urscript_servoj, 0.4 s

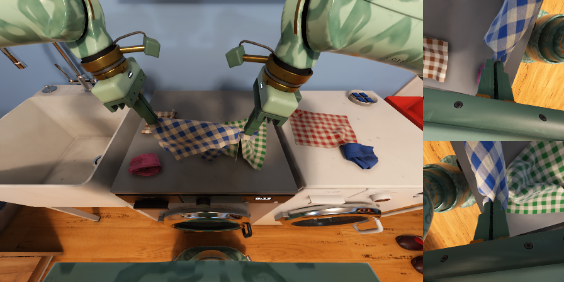R joints 111 38 -80 121 140 -107 37, 398 -89 1054, 2 20 -98, 99 -13 0, 2. L joints 125 49 -98 117 142 -94 8, 433 150 1056, 1 -25 -97, -100 -6 1, 2. Torso joints 268. Base. Head 0 52. Camera 170 0 1296, 62 0 -78, 0 -100 0
servoj([1.9429, 0.6623, -1.3914, 2.1183, 2.4383, -1.8616, 0.6495]) # right
rq_move(251) # right
servoj([2.1828, 0.8503, -1.7157, 2.0364, 2.4852, -1.6345, 0.1410]) # left
rq_move(250) # left
set_torso([0.268])
set_base([0.000, 0.000, 0.0000])
set_head([0.0010, 0.9020])

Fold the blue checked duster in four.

servoj([1.9470, 0.6605, -1.3911, 2.1129, 2.4475, -1.8662, 0.6439]) # right
rq_move(253) # right
servoj([2.1866, 0.8551, -1.7141, 2.0408, 2.4874, -1.6343, 0.1452]) # left
set_base([0.000, 0.000, -0.0001])
set_head([0.0039, 0.9017])
